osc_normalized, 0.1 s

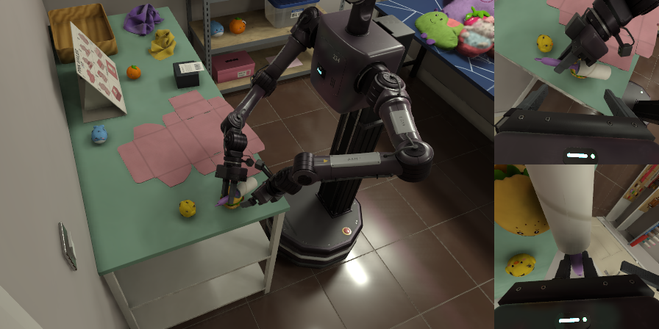R 598 187 885, 41 64 -65, -49 76 43, 21. L 519 240 946, 24 -52 -82, -91 -42 0, 110. Base. Camera 917 955 2015, -30 -59 -75, -91 41 4

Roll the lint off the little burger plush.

[0.001, 0.015, -0.025, 0.000, 0.000, 0.000, 0.99, 0.003, -0.002, -0.001, 0.000, 0.000, 0.000, -1.00, 0.000, 0.000, 0.000]
